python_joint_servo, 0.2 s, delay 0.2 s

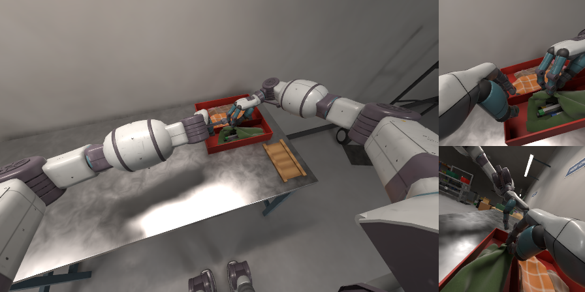R joints 76 47 -74 67 146 -79 -93, 680 -227 92, -23 52 -82, -4 84 54, 0, tips 21 53 151, 33 68 154, 5 68 154. L joints 78 29 -85 112 16 -74 100, 664 -103 105, 16 -32 -93, -99 -11 -13, 30, tips 21 -33 153, 30 -83 154, 6 -84 154. Torso joints 512. Base. Head -14 55. Camera 164 -18 673, 56 -14 -81, -25 -97 0
right.servo_j([1.325, 0.827, -1.291, 1.171, 2.548, -1.375, -1.622])
right.gripper.move(0.000)
right.move_thumb(0.021, 0.053, 0.151)
right.move_index(0.033, 0.068, 0.154)
right.move_middle(0.005, 0.068, 0.154)
left.servo_j([1.356, 0.500, -1.481, 1.960, 0.278, -1.290, 1.750])
left.gripper.move(0.030)
left.move_thumb(0.021, -0.033, 0.153)
left.move_index(0.030, -0.083, 0.154)
left.move_middle(0.006, -0.084, 0.154)
torso.move(0.512)
base.move(0.000, 0.000, 0.000)
head.move(-0.250, 0.951)

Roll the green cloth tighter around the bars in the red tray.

right.servo_j([1.301, 0.775, -1.240, 1.078, 2.541, -1.464, -1.526])
right.move_thumb(0.025, 0.077, 0.140)
right.move_index(0.029, 0.049, 0.145)
right.move_middle(0.006, 0.059, 0.149)
left.servo_j([1.306, 0.501, -1.456, 1.942, 0.254, -1.194, 1.799])
left.move_thumb(0.021, -0.032, 0.154)
left.move_middle(0.006, -0.083, 0.155)
head.move(-0.248, 0.951)
